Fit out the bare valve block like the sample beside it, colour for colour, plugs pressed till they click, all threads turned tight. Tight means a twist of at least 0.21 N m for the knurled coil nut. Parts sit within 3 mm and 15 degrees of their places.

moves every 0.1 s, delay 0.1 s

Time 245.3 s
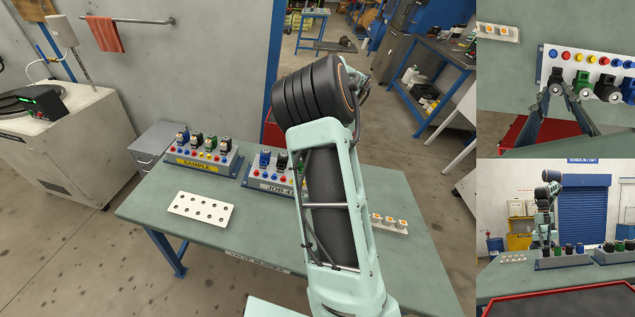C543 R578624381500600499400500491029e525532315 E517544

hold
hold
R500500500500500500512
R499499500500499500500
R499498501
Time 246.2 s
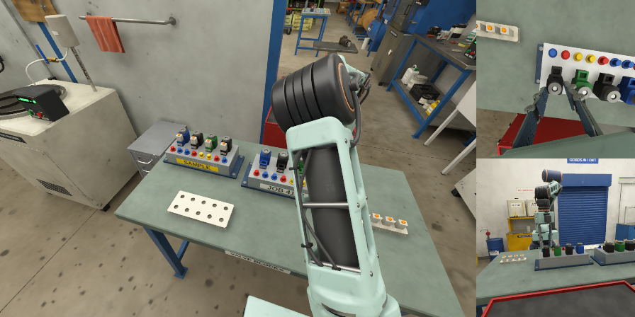C543 R578624381500600499400500490041e525532315 E517544

R501500500500449500500
R500500500500445500500
R500500500500444500500
R500500500500445501500
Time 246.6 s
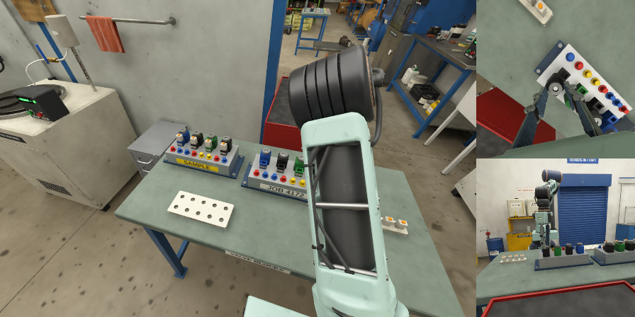C543 R578624381500600500430500428041e530528312 E517544

R501500500500444501500
R501500500500445500500e511495496
R500500499500445500500
R499500500500445500500
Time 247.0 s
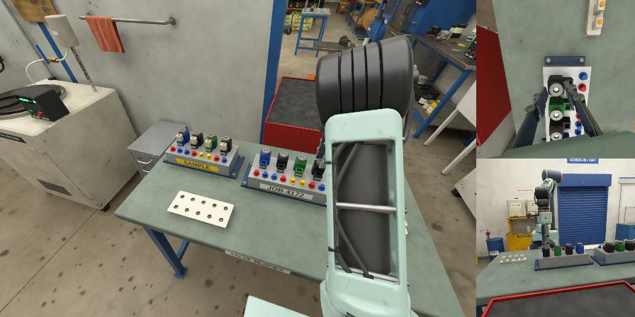C543 R578624381500600500495500400041e536525310 E517544

R501500500500444500500
R500500500499444500500
R500500500499445501500
R500500500500446501500
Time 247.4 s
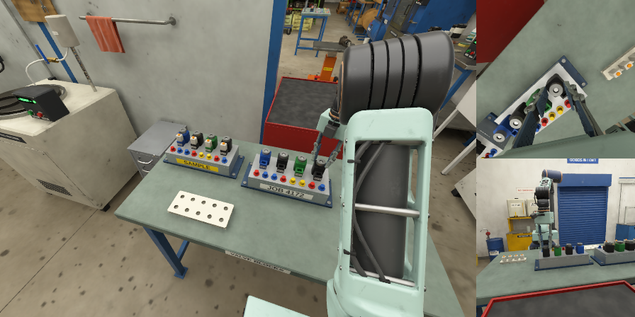C543 R578624381500600500571500430041e542523308 E517544

R501500500500452500500
R500500500500465500484
R500500500500479500500
hold
